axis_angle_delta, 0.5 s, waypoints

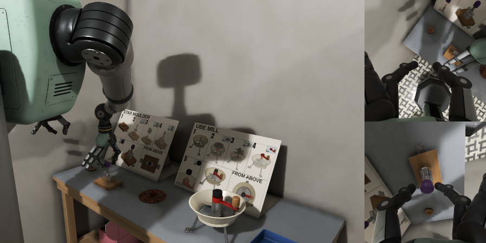R 568 107 105, 1 0 -100, -84 55 -1, 37, tips 0 -28 145, 23 103 129, 0 27 147, -23 103 129. L 473 272 263, 50 9 -86, 17 -98 0, 28, tips 0 24 145, 23 -103 129, 0 -22 147, -23 -102 129. Base. Camera -503 -610 621, 92 31 -25, 32 -95 0

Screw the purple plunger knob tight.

right position: 0.0 0.0 0.0; rotation: -0.01 0.00 1.00 43.7; gripper: 3.7; thumb: 0.0 0.0 0.0; index: 0.0 -0.1 0.0; middle: 0.0 0.0 0.0; ring: 0.0 0.0 0.0
left position: 0.0 0.0 0.0; thumb: 0.0 0.0 0.0; index: 0.0 0.0 0.0; middle: 0.0 0.0 0.0; ring: 0.0 0.1 0.0
base: 0.0 0.0 0.0
